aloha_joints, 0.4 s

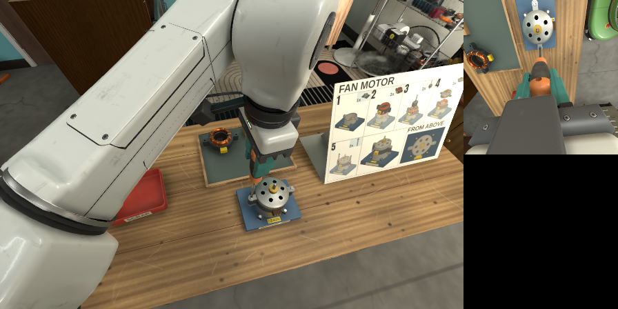R joints -71 81 80 116 -86 -103 40, 697 95 263, 0 2 -100, -100 -10 0, 31. Torso joints 488. Base. Head -12 56. Camera 512 181 577, 55 -11 -83, -20 -98 0
[-1.235, 1.420, 1.403, 2.027, -1.499, -1.801, 0.705, 0.33, 0.488, 0.000, 0.000, 0.000, -0.204, 0.973]

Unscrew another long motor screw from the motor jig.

[-1.236, 1.406, 1.403, 2.033, -1.496, -1.807, -0.257, 0.00, 0.489, 0.000, 0.000, 0.000, -0.203, 0.973]
